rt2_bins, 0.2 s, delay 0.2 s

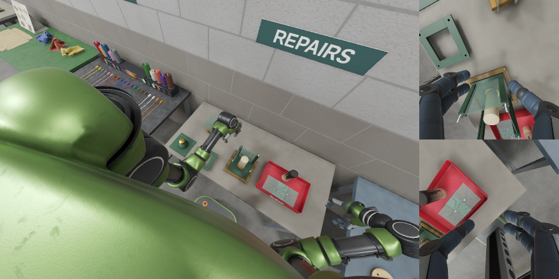R 407 -441 285, 0 0 -100, -67 -75 0, 46, tips 0 -32 146, 12 31 146, -12 31 147. L 543 166 216, -6 2 -100, 89 -45 -6, 60, tips 0 39 146, 12 -38 146, -12 -38 146. Base. Camera 88 34 1018, 40 26 -88, 54 -84 0

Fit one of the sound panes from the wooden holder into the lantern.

0 128 128 128 128 128 128 161 128 128 128 128 128 128 128 128 128 141 163 124 128 129 150 134 128 128 128 128 128 128 128 128 128 128 128 128
